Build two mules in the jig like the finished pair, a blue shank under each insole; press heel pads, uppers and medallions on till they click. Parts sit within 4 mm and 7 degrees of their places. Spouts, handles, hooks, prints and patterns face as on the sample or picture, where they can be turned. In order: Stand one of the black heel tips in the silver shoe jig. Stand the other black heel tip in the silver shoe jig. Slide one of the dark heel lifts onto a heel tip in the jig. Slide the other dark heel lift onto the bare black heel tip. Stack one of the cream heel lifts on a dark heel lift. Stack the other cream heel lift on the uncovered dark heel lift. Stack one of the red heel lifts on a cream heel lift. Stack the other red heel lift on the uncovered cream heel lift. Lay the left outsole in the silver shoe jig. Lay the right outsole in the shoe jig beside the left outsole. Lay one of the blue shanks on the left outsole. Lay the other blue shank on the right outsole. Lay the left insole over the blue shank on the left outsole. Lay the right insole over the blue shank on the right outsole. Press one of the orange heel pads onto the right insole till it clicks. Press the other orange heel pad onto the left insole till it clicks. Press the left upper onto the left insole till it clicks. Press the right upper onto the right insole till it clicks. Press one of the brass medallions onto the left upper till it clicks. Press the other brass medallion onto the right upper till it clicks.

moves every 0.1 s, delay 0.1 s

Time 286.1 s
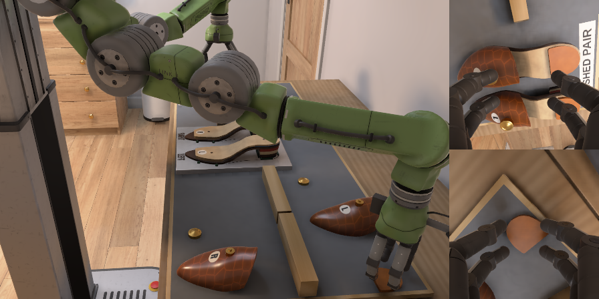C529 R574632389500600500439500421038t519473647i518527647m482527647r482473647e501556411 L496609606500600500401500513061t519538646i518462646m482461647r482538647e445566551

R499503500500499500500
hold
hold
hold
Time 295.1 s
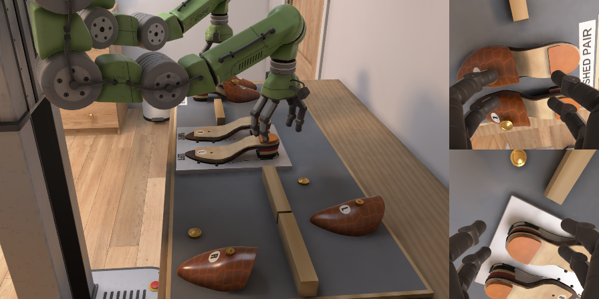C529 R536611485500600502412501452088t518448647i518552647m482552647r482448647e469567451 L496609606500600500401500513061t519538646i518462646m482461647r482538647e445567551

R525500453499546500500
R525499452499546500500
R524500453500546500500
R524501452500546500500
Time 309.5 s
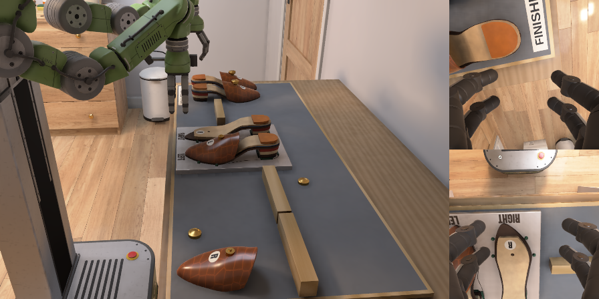C529 R469610529499600499491501600088t519448647i518552646m482552646r482448647e417575480 L470609642500600500401500514061t519538646i518462646m482461647r482538647e417566589

hold
hold
hold
R502500495 L501497496500501500500
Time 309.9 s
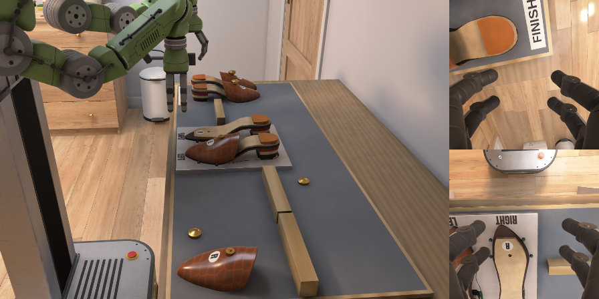C529 R468610530499600499491501600088t519448647i518552646m482552646r482448647e417575480 L468609643500600500401500514061t519538646i518462646m482461647r482538647e417566589

R504499490 L503496493500502500500
R511499478500502500500e497494492 L508496485500505500500e501500498
R519499464500503500500 L512496476500508500500
R526500452500503500500 L516498470500509500500
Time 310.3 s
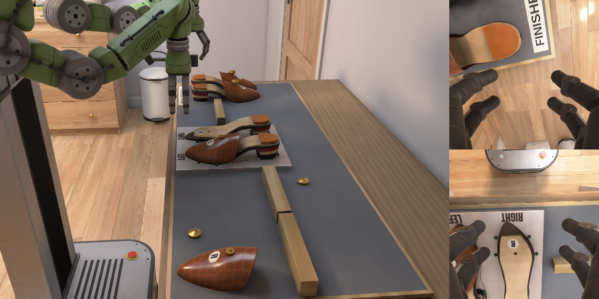C529 R471610526499600499492501600088t519448647i518552646m482552646r482448647e417574479 L471608640500600500401500517061t519538646i518462646m482461647r482538647e418566588

R530500445500503499500 L516500471500509500500
R530500442500504499500 L511501479500506500500
R528499442500504499500 L506501489500503500500
R525499441499503499500 L502500496
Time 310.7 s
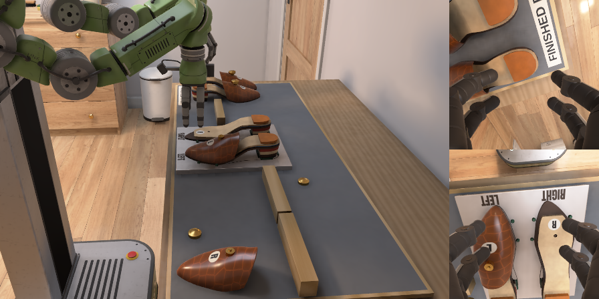C529 R483610505499600500497500600088t519448647i518552646m482552646r482448647e417573474 L477608630500600500404500528061t519538646i518462646m482461647r482538647e418566584

R523499440499503499500
R521499439499504499500
R519499437499504500500 L499500499
R516500436499504500500
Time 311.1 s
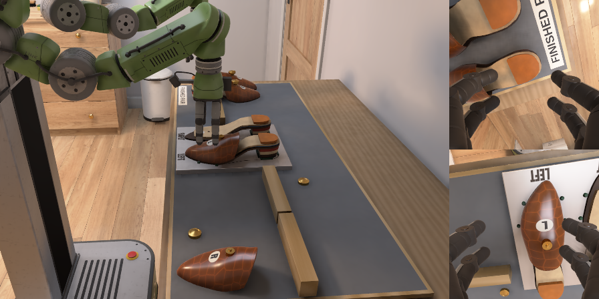C529 R493610481499600501502499600088t519448647i518552646m482552646r482448647e421571471 L477608629500600500404500529061t519538646i518462646m482461647r482538647e418566584

R513500436499504499500 L499499499
R511502436499503499500
R509503435499503499500
R506505435499504499500
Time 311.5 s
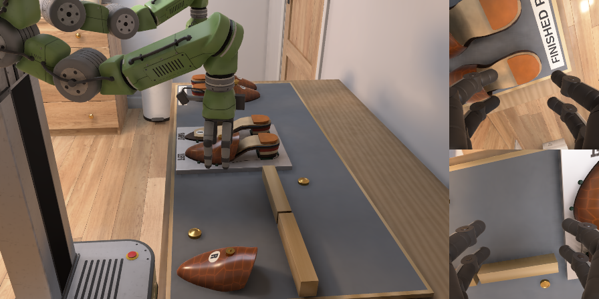C529 R499611454499600501507499600088t519448647i518552646m482552646r482448647e427570466 L478608629500600500404500529061t519538646i518462646m482461647r482538647e418566584

R503506435499504500500
R501507435499504500500
R500507434499503499500
R499507434498503499500
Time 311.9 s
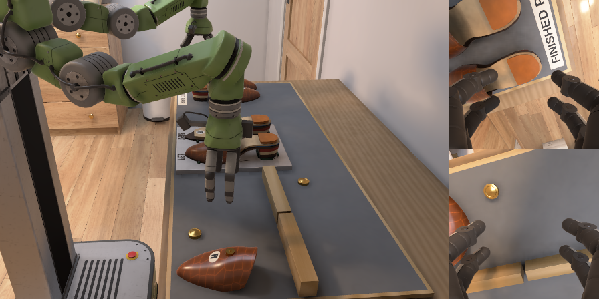C529 R501613428499600501513499599088t519448647i518552646m482552646r482448647e434570457 L477608629500600500404500529061t519538646i518462646m482461647r482538647e418566584

R498506436498504499500
R498505442499504500500
R498503450499503500500
R498501467
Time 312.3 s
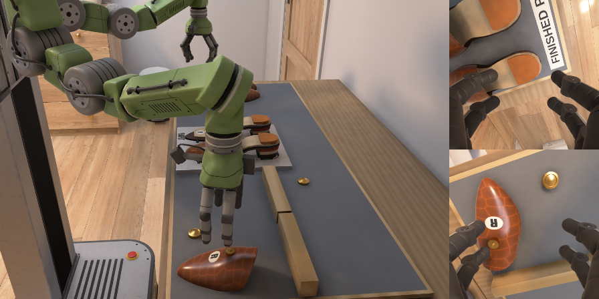C529 R501616404500600501517499599088t519448647i518552646m482552646r482448647e440569445 L477608628500600500404500529061t519538646i518462646m482461647r482538647e418566584

R499500483499501499500
R499500494
hold
hold
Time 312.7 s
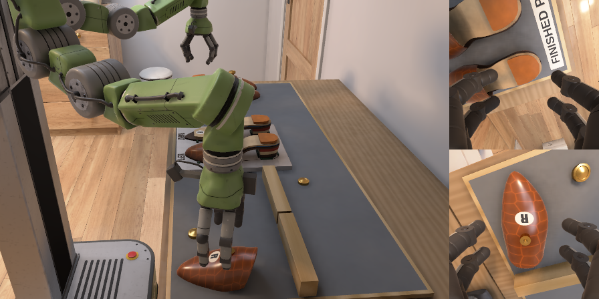C529 R501617392500600501520499598088t519448647i518552646m482552646r482448647e442567440 L477608628500600500404500529061t519538646i518462646m482461647r482538647e418566584

R500499501
hold
hold
R499499501
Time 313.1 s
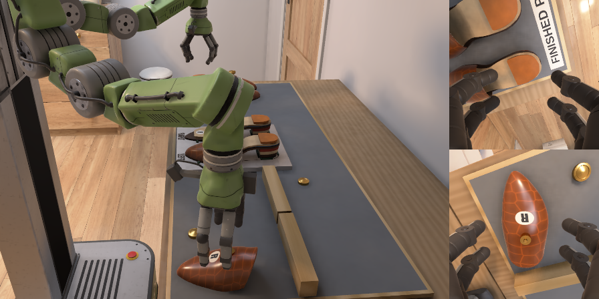C529 R501617392500600500520500598088t519448647i518552646m482552646r482448647e442568440 L477608628500600500404500529061t519538646i518462646m482461647r482538647e418566584

R499499502 L499500501
hold
hold
hold
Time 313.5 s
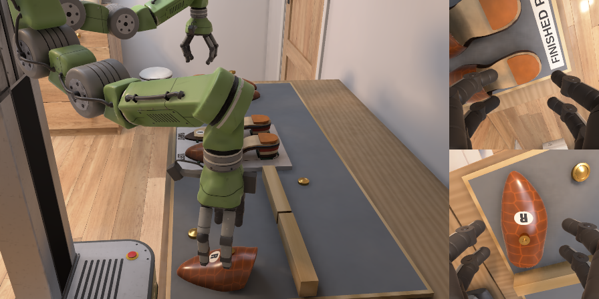C529 R501617392500600500519500598088t519448647i518552646m482552646r482448647e442568440 L477608629500600500404500529061t519538646i518462646m482461647r482538647e418566584

R499508500
R499517500
R499522501
R499522500
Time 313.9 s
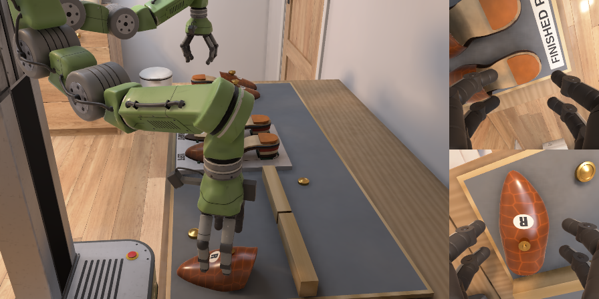C529 R501621392500600500519500598088t519448647i518552646m482552646r482448647e442569440 L477608629500600500404500529061t519538646i518462646m482461647r482538647e418566584

R499522500
R499521500
R499517501
R499512501t500502500i500497500m500497500r500503500
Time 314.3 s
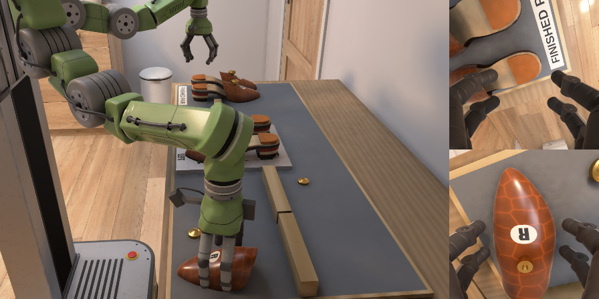C529 R501631392500600500519500598088t519448647i518552646m482552646r482448647e442573441 L478608629500600500404500529061t519538646i518462646m482461647r482538647e418566584

R499507500t500508500i500491500m500491500r500508500
R499505500t500511500i500487500m500488500r500512500
Rt500510500i500488500m500488500r500512500
Rt500496500i500499500m500499500r500501500
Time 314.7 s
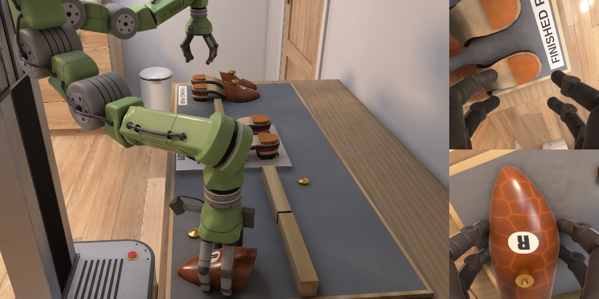C529 R501634392500600500520500598074t519454647i518545646m482547646r482453646e441575441 L477608629500600500404500529061t519538646i518462646m482461647r482538647e418566584

Rt500502500i500491500m500490500r500510500
Rt500509499i500481498m500480498r500519498
Rt500516499i500474496m500473497r500527497
Rr500528496
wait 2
R499495502
